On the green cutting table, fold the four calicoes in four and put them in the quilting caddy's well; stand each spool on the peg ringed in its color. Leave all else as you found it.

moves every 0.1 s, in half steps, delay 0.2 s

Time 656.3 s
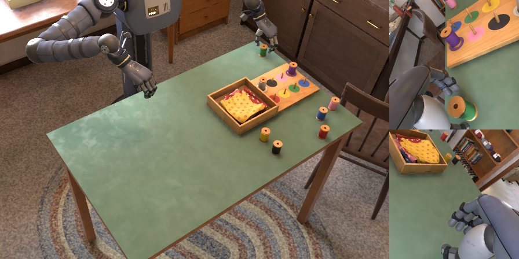C548 R465784547508600497594491466029t515525624i521569625m504569625r487570621l473572610e365765574 L594815658500600500419500559052t515487624i524420626m506420625r490460566l478461559e575746751

L500504500
Lt500496500i500505500m500505500
Lt500488500i500512500m500512500
Lt500488500i500512500m500512500
Lt500489500i499506500m500511500
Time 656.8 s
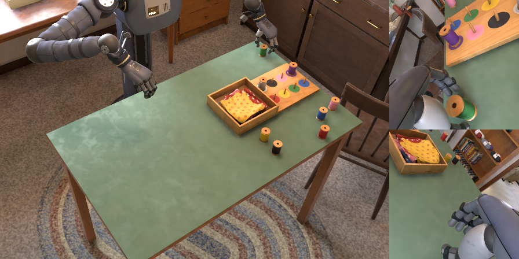C548 R465784547508600497594491466029t515525624i521569625m504569625r487570621l473572610e365765574 L594816658500600500419500559050t515486624i524421626m506421626r490460566l478461559e575746751

Lt500497500i499506500
Lt500500499i499503499m500501499
Lt500495498i500505498m500502498r500500499l501500499
Lt501488497i500506498m500504498r500500497l501500497
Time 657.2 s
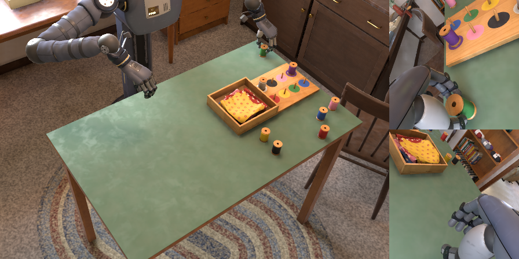C548 R465784547508600497594491466029t515525624i521569625m504569625r487570621l473572610e365765574 L594816658500600500419500559029t515476625i524431626m506433626r490460566l478461559e575746751

Lt501491498i500504499m500502499
Lt501492499m500503500r500500497l501500497
Li499505499m500503499r500500497l500500498
Ll500500498
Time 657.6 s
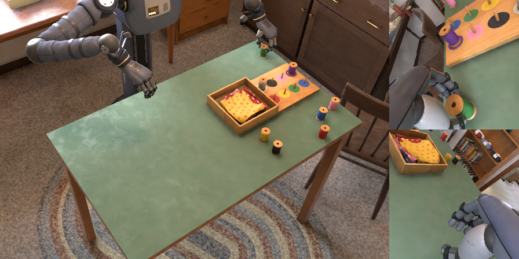C548 R465784547508600497594491466029t515525624i521569625m504569625r487570621l473572610e365765574 L594816658500600500419500559027t515475624i524433625m506434625r490460563l479461557e575746751

Lr500500497l500500498
hold
Lr500499497l500499498
hold
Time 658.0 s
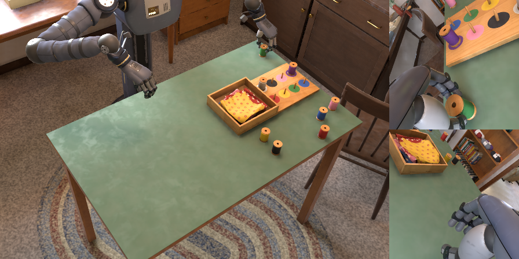C548 R465784547508600497594491466029t515525624i521569625m504569625r487570621l473572610e365765574 L594816658500600500419500559027t515476624i524433625m507434625r490460561l479461555e575746751

hold
Lr500499498l500499499
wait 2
L499492497r499498499l500499499
L499482497500502500500
L502470494
